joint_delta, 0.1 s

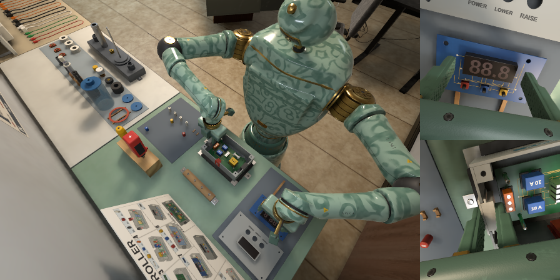R joints 113 28 -102 114 -113 95 -124, 436 -85 917, 0 0 -100, 0 100 0, 15. L joints 113 53 -107 103 124 -97 78, 514 284 905, 0 1 -100, 0 -100 -1, 86. Torso joints 245. Base. Camera 739 198 1616, -36 -35 -86, -70 72 0

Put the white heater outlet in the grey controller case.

R500501499500500500499510 B500500500
